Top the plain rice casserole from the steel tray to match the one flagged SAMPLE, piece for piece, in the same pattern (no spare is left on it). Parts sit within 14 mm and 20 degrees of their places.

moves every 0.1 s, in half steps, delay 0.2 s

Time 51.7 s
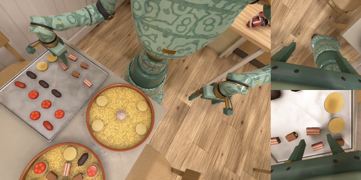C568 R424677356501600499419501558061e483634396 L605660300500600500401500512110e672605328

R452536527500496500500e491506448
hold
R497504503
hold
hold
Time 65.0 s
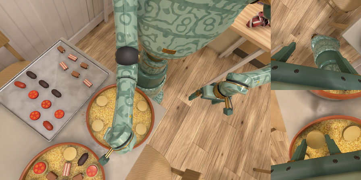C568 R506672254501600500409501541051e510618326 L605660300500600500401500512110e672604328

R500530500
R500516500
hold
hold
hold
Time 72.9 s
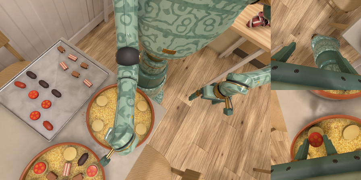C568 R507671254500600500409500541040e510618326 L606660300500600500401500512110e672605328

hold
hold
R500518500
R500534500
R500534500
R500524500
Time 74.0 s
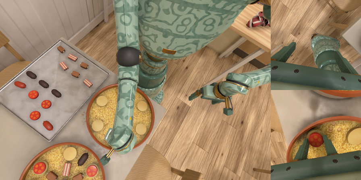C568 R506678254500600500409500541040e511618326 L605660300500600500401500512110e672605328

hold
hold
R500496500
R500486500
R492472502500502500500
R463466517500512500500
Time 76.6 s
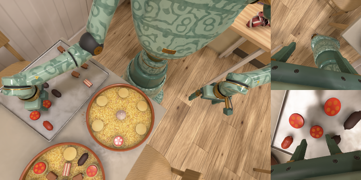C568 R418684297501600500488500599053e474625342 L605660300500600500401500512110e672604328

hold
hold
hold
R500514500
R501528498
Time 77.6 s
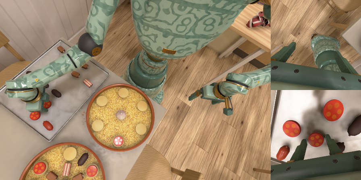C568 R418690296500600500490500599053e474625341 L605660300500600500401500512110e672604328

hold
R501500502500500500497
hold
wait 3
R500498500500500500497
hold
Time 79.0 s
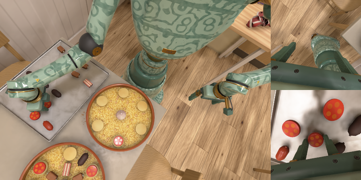C568 R418690296499600500490500599043e474625341 L605660300500600500401500512110e672604328

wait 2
R500500500500500500497
R500500500500500500496
R500500500500500500509
R501500502500500500497
R501500502500500500496
R500500500500500500509e487504514
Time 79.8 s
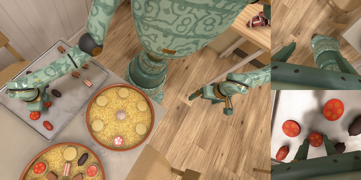C568 R418690296499600500490500599041e474625341 L605660300500600500401500512110e672604328

R498498501500500500497e473506529
Re465504537
R499500502500500500496e463502538
R501500502500500500509e463498536
R501500502498500499509e462494534
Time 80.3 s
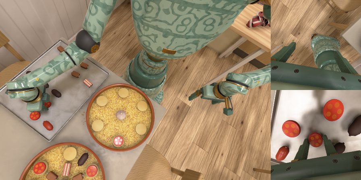C568 R418690296499600500490500599038e468626348 L605660300500600500401500512110e672605328

R498494501e465492529
R499482502499500498500e475496520
R511464501e487502520
R535442500
R563434500
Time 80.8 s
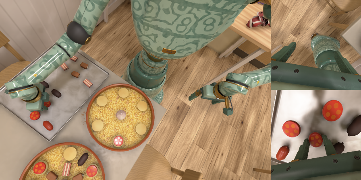C568 R418689296499600500489500599038e461625353 L605660300500600500401500512110e672605328

R586442502
R599458502
R604468501e516512527
R606472500e514510521
R608476500e524514512
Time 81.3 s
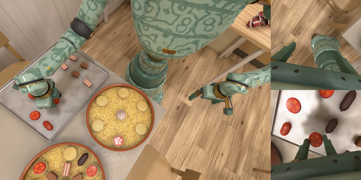C568 R435675296499600499489501599038e464628363 L605660300500600500401500512110e672605328

R609482501
R608482500
R608484500
R611488501
R611490501
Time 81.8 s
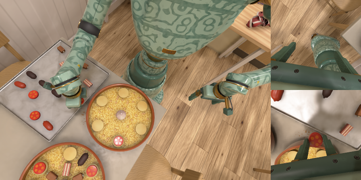C568 R463669296499600499489500599038e470632366 L605660300500600500401500512110e672605328

R610490499e527506486
R608490500e521502479
R608494500e529502477
R609496501
R611498501
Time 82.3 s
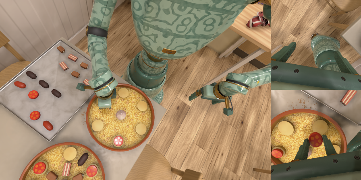C568 R492667296499600500489500599038e478634363 L605660300500600500401500512110e672605328

R611500501
R608504500
R602510499500502500500e571502487
R588520501e573502500
R565524502e563502509
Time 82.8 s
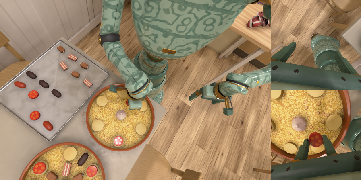C568 R521667296500600500489500599038e492635358 L605660300500600500401500512110e672605328

R532514503e534500511
hold
R498500501
hold
hold
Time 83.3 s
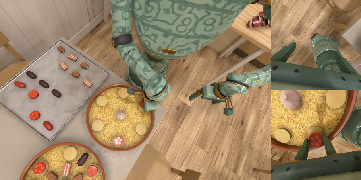C568 R535671296500600500490500600038e504635358 L605660300500600500401500512110e672604328

R501516502
R499532502
R499534502e513504515
R500524500e500502508
R500514500
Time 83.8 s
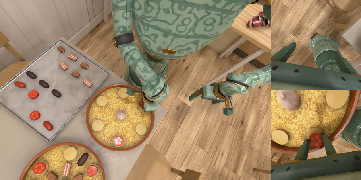C568 R535675296500600500490500600038e507636361 L605660300500600500401500512110e672605328

hold
hold
hold
R500498500500500500515
hold
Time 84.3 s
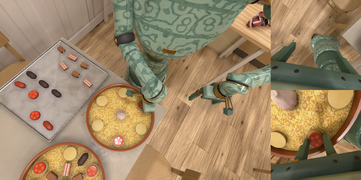C568 R535678296500600500490500600038e507636361 L606660300500600500401500512110e672604328

hold
hold
R498490501
R498472501
R480458502500502500500
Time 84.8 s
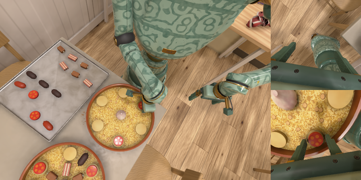C568 R535677296500600500490500600053e507636361 L605660300500600500401500512110e672605328

R443454506500506500500
R410460507502510499500e412498492
R394474508502512499500e410496506
R388488510502512499500e422496519
R386496510500512500500e436496529
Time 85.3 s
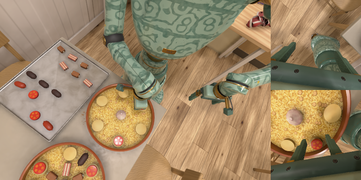C568 R522667297500600500495500600053e495635359 L605660300500600500401500512110e672604328

R386498508500512500500
R386500508500512500500
R386504510501512502500
R388506510501512502500
R388508510501512502500
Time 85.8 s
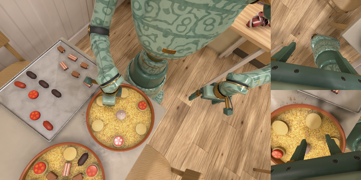C568 R492667300501600500506500600053e479634366 L605660300500600500401500512110e672604328

R388508510500512500500e469492515
R388510510500512500500
R388510510501512502500
R388512510501512502500
R388512508501512502500
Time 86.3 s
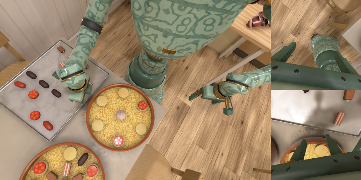C568 R459669303501600500518500598053e470632372 L605660300500600500401500512110e672605328

R388516508501512502500e494496479
R390516507501512502500e503498466
R390518509498512501500e504494455
R392520509499512502500e497488449
R392524509501510502500e493482440
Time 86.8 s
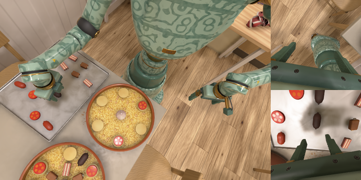C568 R433673305501600500528500596053e468631367 L605660300500600500401500512110e672605328

R392528509501510502500
R402534506501512502500
R418540505501512504500e472464446
R447534503501508504500e485472456
R479518500
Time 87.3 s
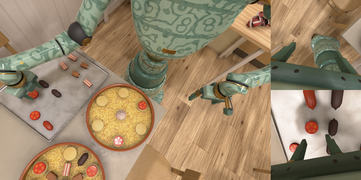C568 R403682308502600500539499592053e461623350 L605660300500600500401500512110e672604328

hold
hold
hold
hold
hold
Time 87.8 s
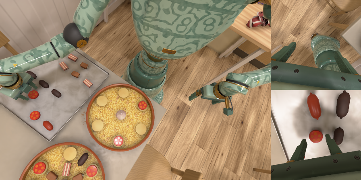C568 R400684308500600500540500591053e461621347 L605660300500600500401500512110e672605328

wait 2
R502514499
R504528499
R504532499498500501500
R502524499
hold
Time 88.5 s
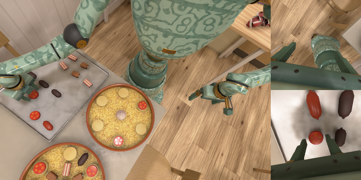C568 R401689308500600500540500591053e461621346 L605660300500600500401500512110e672605328

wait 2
R500500500
hold
R500500500500500500497
R500498500500500500496
hold
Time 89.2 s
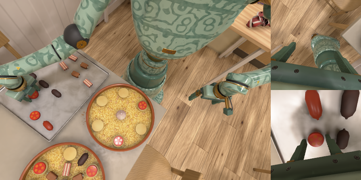C568 R401690307500600500540500591053e461621346 L605660300500600500401500512110e672605328

R501498502500500500497
R501500502
R500500500500500500497
hold
hold
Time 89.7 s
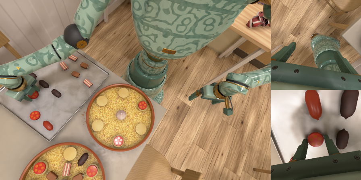C568 R401690308500600500540500591046e461621346 L605660300500600500401500512110e672605328

R501500502500500500497
hold
hold
hold
hold
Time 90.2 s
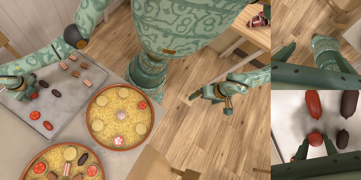C568 R401690308500600500540500591042e461621346 L605660300500600500401500512110e672605328

R500498500500500500497
R500498500500500500496
R500500500500500500509
R500500500500500500497
R500498500500500500509
R502494501
R517468501
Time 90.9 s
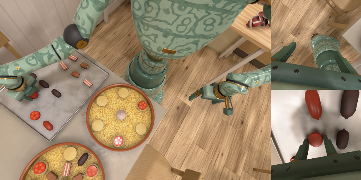C568 R401690308500600500540500591040e461621345 L605660300500600500401500512110e672605328

R539442499
R567434495
R592440494501502498500e545536541
R604452492e544534543
R610462493e543528541
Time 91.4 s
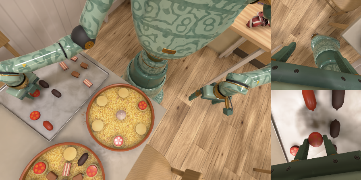C568 R409681307499600499540501591040e468626350 L605660300500600500401500512110e672605328

R614468492e544522535
R616472491e541518534
R616478491e538516531
R616482491e535514527
R617484493
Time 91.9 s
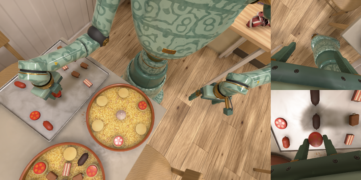C568 R440670304499600500541501591040e482634362 L605660300500600500401500512110e672605328

R617488493
R616494491
R616502491e557506508
R602516493e568504505
R582524495e562500507
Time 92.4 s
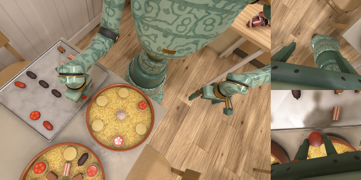C568 R471667301500600500541500591040e494637366 L605660300500600500401500512110e672605328

R547518497e535500504
Re511500503
hold
hold
hold
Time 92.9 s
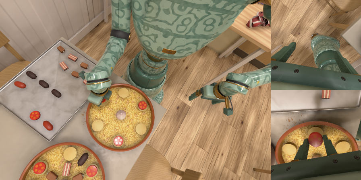C568 R485671300500600500541500591040e503637367 L605660300500600500401500512110e672605328

hold
R499518498e503500503
R498534499e502500506
R498534499e502500508
R500524500499500502500e502500508
R500514500e501500504
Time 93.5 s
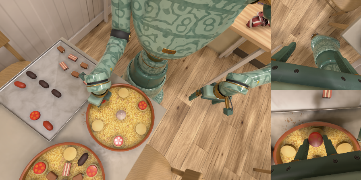C568 R484675300501600500541499591040e503637368 L605660300500600500401500512110e672605328

hold
hold
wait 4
R499498502
hold
hold
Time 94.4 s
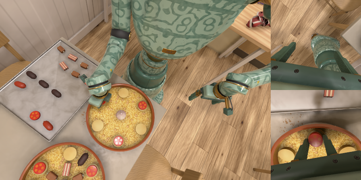C568 R484678300499600500541500591040e503637368 L605660300500600500401500512110e672605328

hold
R500500500500500500512
hold
hold
hold
R500492500
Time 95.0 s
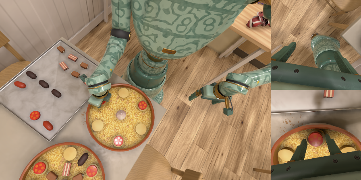C568 R484678300499600500541500591052e503637368 L605660300500600500401500512110e672604328

R500478500
R479468506500502500500
R442464517500506500500
R410472526502508499500
R396488530501508498500e433496513
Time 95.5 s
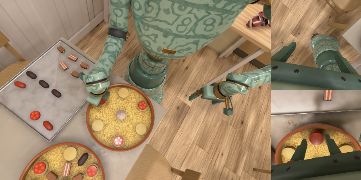C568 R479672302499600500543501590052e496637369 L606660300500600500401500512110e672604328

R393500531499506498500e446496514
R393506531500506500500e459494510
R393510531501508502500e464494504
R393512531500508500500
R393516531500508500500
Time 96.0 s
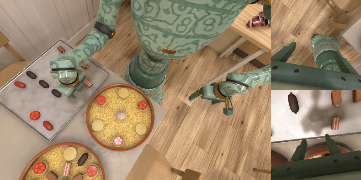C568 R451672310500600500549500587052e483636371 L606660300500600500401500512110e672604328

R393518531501508502500
R394522531501506502500
R396524530501506502500e461486482
R404530528501508502500e463484480
R417536524499508502500
